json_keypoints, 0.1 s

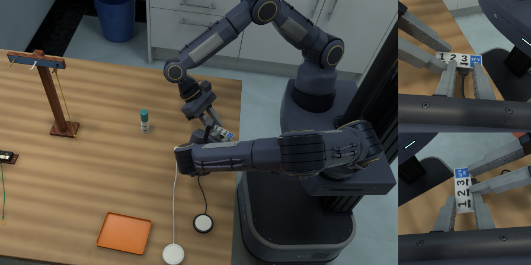R 437 50 55, -60 44 -67, 60 80 0, 24. L 421 91 55, -51 -71 -49, -81 58 1, 23. Camera 592 815 1009, -8 -61 -79, -100 4 7
{"right": {"points": [508.8, -2.6, 136.1, 424.1, 32.3, 55.4, 450.4, 67.7, 55.2]}, "left": {"points": [481.5, 175.3, 114.5, 403.2, 103.0, 55.4, 437.8, 78.3, 55.1]}}

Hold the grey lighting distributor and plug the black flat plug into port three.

{"right": {"points": [509.1, -2.4, 136.5, 431.5, 42.0, 55.9, 443.5, 58.3, 55.8]}, "left": {"points": [480.9, 175.1, 115.3, 401.5, 103.4, 56.3, 438.2, 77.1, 56.1]}}
